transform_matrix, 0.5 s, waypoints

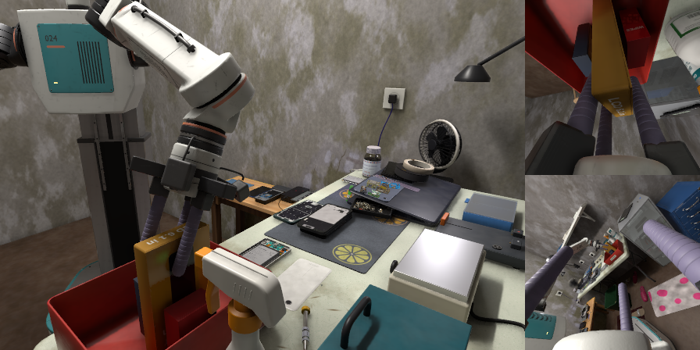R 544 -477 387, 65 75 -7, 75 -66 -8, 116. L 819 349 147, 29 -31 -90, 72 69 0, 44. Camera 1222 437 396, -95 10 -31, 11 99 1
right matrix: 0.104 0.751 0.652 0.544 -0.001 -0.656 0.755 -0.477 0.995 -0.079 -0.067 0.387; gripper: 0.116
left matrix: -0.623 0.725 0.294 0.819 0.654 0.689 -0.313 0.349 -0.429 -0.003 -0.903 0.147; gripper: 0.044

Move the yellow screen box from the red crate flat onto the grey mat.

right matrix: 0.104 0.751 0.652 0.544 0.000 -0.656 0.755 -0.477 0.995 -0.079 -0.068 0.387
left matrix: -0.632 0.718 0.291 0.813 0.651 0.696 -0.303 0.353 -0.420 -0.002 -0.907 0.252; gripper: 0.041
